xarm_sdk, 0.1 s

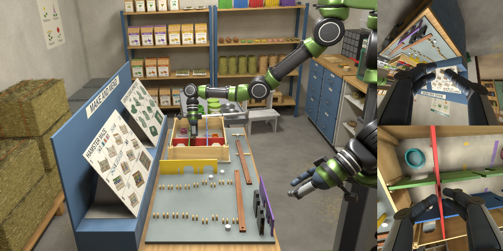R 663 -356 989, -3 -15 -99, -4 -99 15, 10, tips 0 -13 144, 12 13 146, -12 13 146. L 407 465 1215, 47 -50 -73, 68 73 -7, 15, tips 0 17 145, 12 -15 146, -12 -15 146. Base. Camera 672 1141 1710, 1 -91 -40, -100 0 -4
right.set_servo_cartesian([663.4, -356.4, 988.7, 171.5, 1.5, -2.3])
right.set_gripper_position(66)
right.move_thumb(0.0, -13.5, 144.3)
right.move_index(11.5, 13.4, 146.1)
right.move_middle(-11.5, 13.3, 146.1)
left.set_servo_cartesian([406.9, 465.1, 1215.1, -174.5, 42.8, 141.1])
left.set_gripper_position(101)
left.move_thumb(0.0, 16.7, 145.1)
left.move_index(11.5, -15.3, 146.4)
left.move_middle(-11.5, -15.4, 146.4)
base.move(0.0, 0.0, 0.0)

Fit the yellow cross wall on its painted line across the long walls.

right.set_servo_cartesian([665.3, -329.8, 1009.4, 171.9, 1.4, -2.3])
right.set_gripper_position(81)
right.move_thumb(0.0, -14.9, 145.0)
left.set_servo_cartesian([406.8, 465.1, 1215.1, -174.5, 42.9, 141.1])
left.set_gripper_position(103)
left.move_thumb(0.0, 16.2, 146.0)
left.move_index(11.5, -14.9, 146.5)
left.move_middle(-11.5, -15.6, 146.5)
base.move(0.0, 0.1, 0.0)
